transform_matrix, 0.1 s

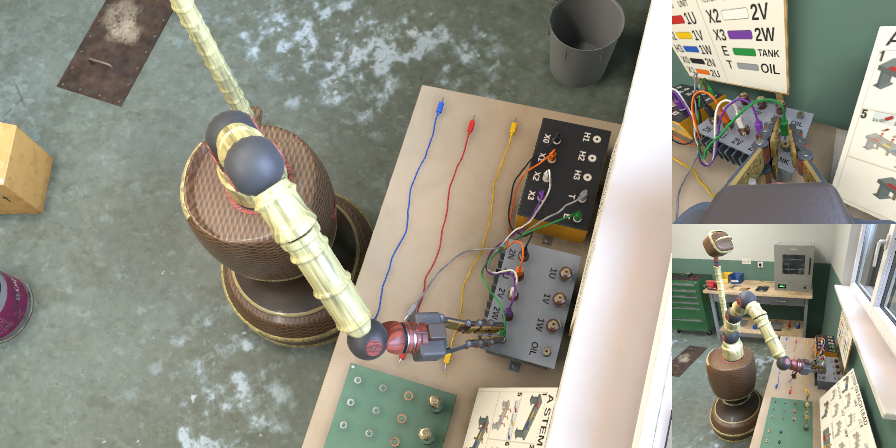R 630 -409 150, 88 18 -44, 20 -98 -1, 12. Camera 609 -799 1788, -19 35 -92, 98 9 -17
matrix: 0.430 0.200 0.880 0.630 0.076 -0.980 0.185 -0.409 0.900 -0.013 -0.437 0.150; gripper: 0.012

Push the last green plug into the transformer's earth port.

matrix: 0.409 0.200 0.890 0.629 0.071 -0.980 0.187 -0.409 0.910 -0.013 -0.415 0.145; gripper: 0.000
